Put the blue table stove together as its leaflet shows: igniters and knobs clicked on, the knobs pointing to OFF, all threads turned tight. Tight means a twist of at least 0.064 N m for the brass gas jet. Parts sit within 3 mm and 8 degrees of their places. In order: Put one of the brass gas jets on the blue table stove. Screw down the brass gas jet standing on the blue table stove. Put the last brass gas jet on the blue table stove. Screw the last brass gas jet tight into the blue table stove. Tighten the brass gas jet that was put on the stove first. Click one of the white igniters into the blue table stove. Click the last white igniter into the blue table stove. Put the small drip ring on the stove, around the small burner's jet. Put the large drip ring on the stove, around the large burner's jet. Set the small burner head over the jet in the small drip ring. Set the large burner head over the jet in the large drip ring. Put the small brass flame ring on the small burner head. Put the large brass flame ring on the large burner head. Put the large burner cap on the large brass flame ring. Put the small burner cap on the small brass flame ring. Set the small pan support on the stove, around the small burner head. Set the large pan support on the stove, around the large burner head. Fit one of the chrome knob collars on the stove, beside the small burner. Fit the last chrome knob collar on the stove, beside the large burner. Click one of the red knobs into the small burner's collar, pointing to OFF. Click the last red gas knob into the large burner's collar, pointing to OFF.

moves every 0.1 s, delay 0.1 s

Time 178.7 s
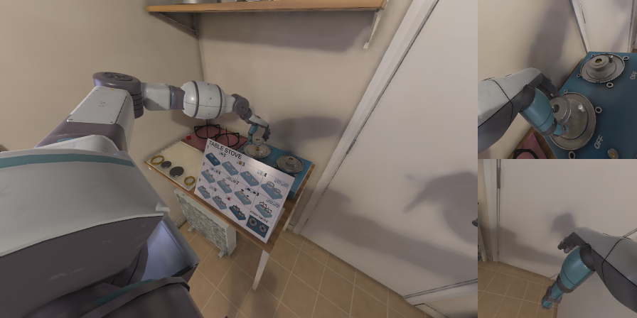C542 R661610291500600500570500571119t521486652i530630654m506630655e647555156 L525632437500600500410500457069t522488654i530398655m506398654e409545371 E545542

L501503497504500499500
L500504497504500499500
L500504499e500498500
L500505500
L501504500
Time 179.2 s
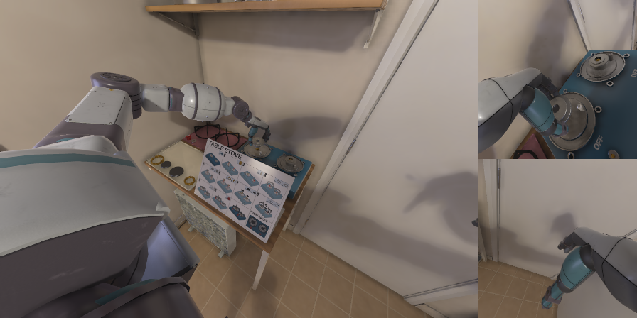C542 R661610291500600500570500571119t521486652i530630654m506630655e647555156 L526634436501600504410503457069t522487654i530398655m506398655e408545371 E545542

L500505500
L500504500
L500504500
L500504499
L500504500
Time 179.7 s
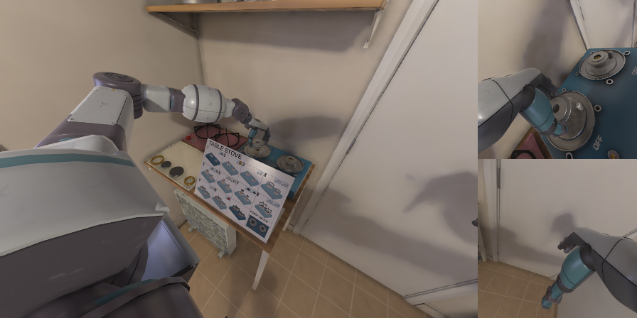C542 R661610291500600500570500571119t521486652i530630654m506630655e647555155 L526636436501600504410503457069t522487654i530398655m506398655e408546371 E545542

L500503500
L500503500
L500503500
L500504500
L500504500t500485499i500510500
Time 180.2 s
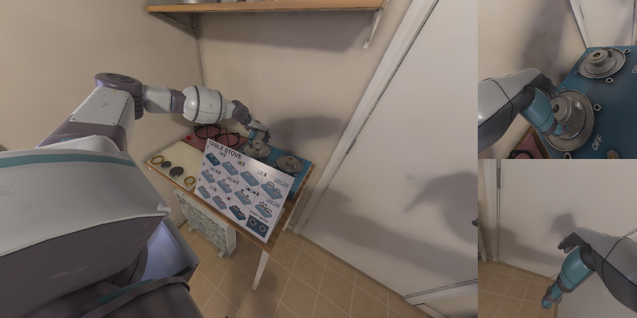C542 R661610291500600500570500571119t521486652i530630654m506630655e647555156 L526639436501600504410503457069t522487654i530398655m506398655e409546371 E545542

L500504500
L500504500
L500503500
L500503500
L500502500
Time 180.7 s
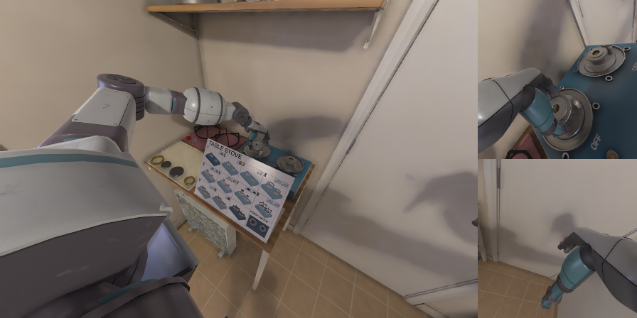C542 R661610291500600500570500571119t521486652i530630654m506630655e647555155 L526641436501600504410503457069t522487654i530398655m506398655e409547371 E545542

L500502500
L500502500
hold
hold
hold
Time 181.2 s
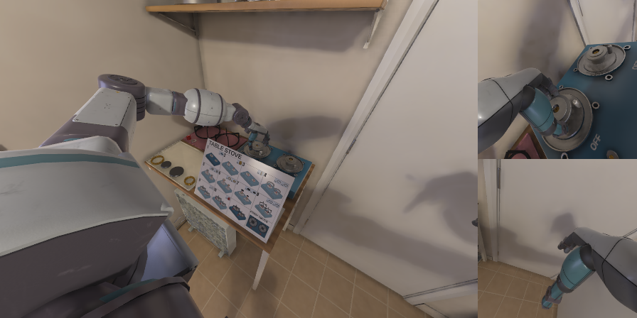C542 R661610291500600500570500571119t521486652i530630654m506630655e647555156 L526642436501600504410503457069t521487653i530398655m506398655e410547371 E545542

L500501500t500493500i500505500m500502500
L500502500t500501500i500501500m500501500
Li500499500m500499500
L499500499
Lt500501500i500499500m500499500
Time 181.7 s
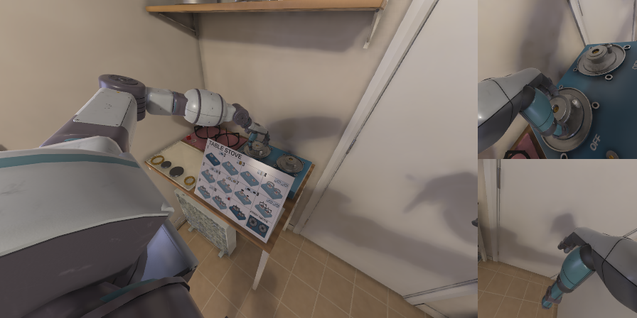C542 R661610291500600500570500571119t521486652i530630654m506630655e647555156 L526642436501600504410503457072t521489653i530397655m505397655e410547371 E545542

Li500499500m500499500
L500500500t500505500i500495500m500495500
Lt500505500i499492500m500491500
Li499494500m500493500
Li500498500m500497500
hold
